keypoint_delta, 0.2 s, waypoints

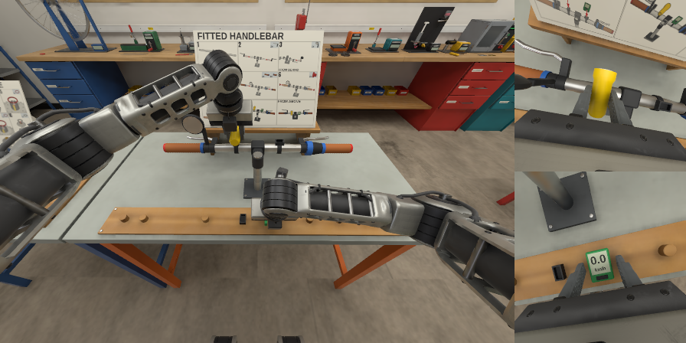R 42 457 259, 0 94 35, 100 0 -1, 56. L -68 303 450, 0 94 35, 100 0 1, 31. Base. Head 0 46. Camera 1345, 0 72 70, 100 0 0

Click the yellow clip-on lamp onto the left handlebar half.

R500500501500500499500500499 L501516501490500498510500499 B500500500
